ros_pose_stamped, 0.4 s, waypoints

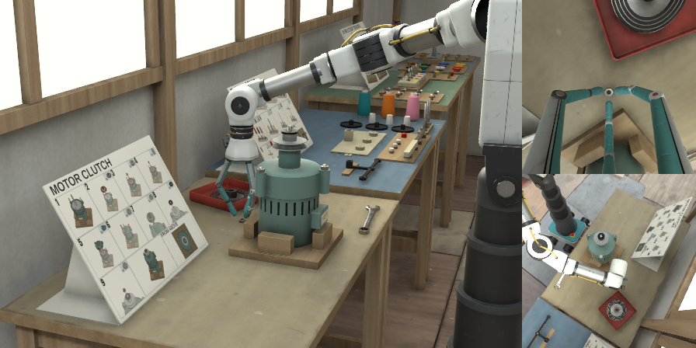R 636 -316 29, 0 0 -100, -95 -31 0, 25, tips 0 -19 200, 16 10 199, -16 10 199. Base. Camera 59 1417 696, 28 -91 -29, -96 -29 1
pose: {position: {x: 0.6363, y: -0.3165, z: 0.0289}, orientation: {x: -0.811, y: 0.586, z: 0.003, w: 0.000}}
gripper: {position: 0.0254}
thumb: {thumb_x: 0.0000, thumb_y: -0.0191, thumb_z: 0.1997}
index: {index_x: 0.0164, index_y: 0.0097, index_z: 0.1992}
middle: {middle_x: -0.0164, middle_y: 0.0096, middle_z: 0.1992}
base: {forward: 0.0000, left: 0.0000, turn_left: 0.000}

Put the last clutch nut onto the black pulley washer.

pose: {position: {x: 0.6359, y: -0.3160, z: 0.0104}, orientation: {x: -0.828, y: 0.561, z: 0.003, w: 0.001}}
gripper: {position: 0.0255}
thumb: {thumb_x: 0.0000, thumb_y: -0.0193, thumb_z: 0.1998}
index: {index_x: 0.0165, index_y: 0.0098, index_z: 0.1991}
middle: {middle_x: -0.0165, middle_y: 0.0097, middle_z: 0.1991}
base: {forward: 0.0000, left: -0.0001, turn_left: 0.000}
